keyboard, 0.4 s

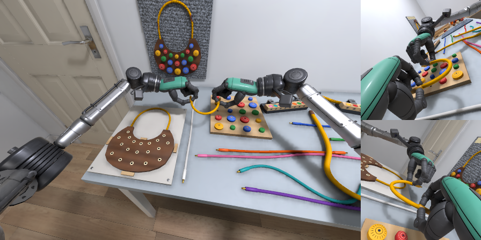R 121 296 391, -55 83 14, -76 -56 34, 0, tips 17 39 105, 19 56 108, 6 45 63, -10 43 56, -22 41 51. L 31 296 406, 58 82 -3, -82 57 -8, 0, tips 15 -38 106, 19 -55 108, 6 -45 62, -10 -43 56, -22 -41 51. Base. Head 10 27. Camera 380, -3 69 72, 100 5 0

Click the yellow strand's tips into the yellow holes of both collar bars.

B 10 -112 0.1
